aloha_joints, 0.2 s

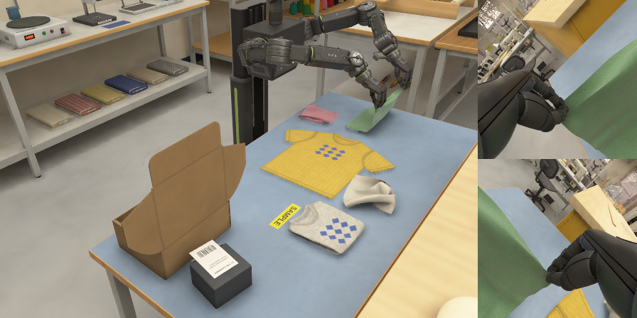R joints 114 32 -117 95 67 -50 68, 630 -105 142, 13 2 -99, 98 14 13, 0, tips 12 32 105, 16 42 105, 4 41 105, -10 38 102, -23 40 92. L joints 110 37 -111 96 64 -55 67, 631 131 143, 13 -1 -99, -99 9 -13, 0, tips 13 -38 102, 19 -43 105, 3 -36 104, -11 -38 102, -23 -40 92. Torso joints 613. Base. Camera 1201 -1581 882, -56 63 -55, 76 65 -4
[1.919, 0.642, -1.945, 1.676, 1.112, -0.960, 1.166, 0.00, 0.013, -0.038, 0.102, 0.019, -0.043, 0.105, 0.003, -0.036, 0.104, -0.011, -0.038, 0.102, -0.023, -0.040, 0.092, 1.983, 0.566, -2.039, 1.655, 1.167, -0.876, 1.182, 0.00, 0.012, 0.032, 0.105, 0.016, 0.042, 0.105, 0.004, 0.041, 0.105, -0.010, 0.038, 0.102, -0.023, 0.040, 0.092, 0.613, 0.000, 0.000, 0.000]

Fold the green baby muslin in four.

[1.908, 0.635, -1.944, 1.660, 1.105, -0.952, 1.165, 0.00, 0.014, -0.048, 0.098, 0.017, -0.034, 0.102, 0.004, -0.033, 0.103, -0.011, -0.038, 0.102, -0.023, -0.041, 0.092, 1.973, 0.561, -2.039, 1.641, 1.160, -0.868, 1.181, 0.00, 0.015, 0.053, 0.096, 0.016, 0.030, 0.100, 0.004, 0.036, 0.103, -0.010, 0.039, 0.102, -0.023, 0.040, 0.092, 0.613, 0.000, 0.000, 0.000]
